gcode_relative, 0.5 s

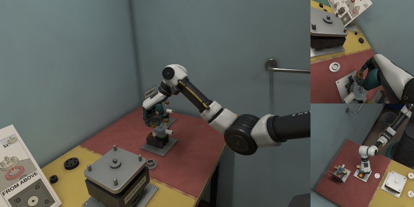R 634 -286 143, 0 0 -100, 82 57 0, 11, tips 15 28 124, 16 64 126, 7 45 64, -10 43 57, -22 42 52. Base. Camera 232 261 526, 53 -75 -40, -83 -55 -7

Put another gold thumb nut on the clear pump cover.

G91 G1 X1.2 Y0.2 Z-15.6 A0.0 B-0.5 C0.0 S0.0
